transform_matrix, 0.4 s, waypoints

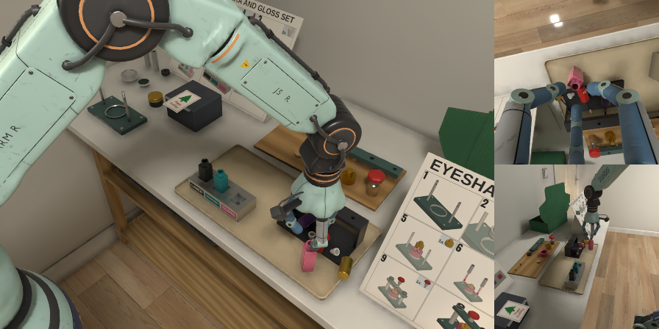R 479 -209 116, 0 0 -100, 57 82 0, 36, tips 0 -26 146, 22 13 146, -23 13 147. Base. Camera 50 -519 766, 48 55 -68, 76 -65 0
matrix: -0.824 0.566 0.001 0.479 0.566 0.824 0.003 -0.209 0.001 0.003 -1.000 0.116; gripper: 0.036; thumb: 0.000 -0.026 0.146; index: 0.022 0.013 0.146; middle: -0.023 0.013 0.147
base: 0.000 0.000 0.000

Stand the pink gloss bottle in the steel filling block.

matrix: -0.839 0.544 0.001 0.478 0.544 0.839 0.002 -0.208 0.000 0.002 -1.000 0.078; gripper: 0.040; thumb: 0.000 -0.028 0.146; index: 0.024 0.014 0.146; middle: -0.024 0.014 0.147
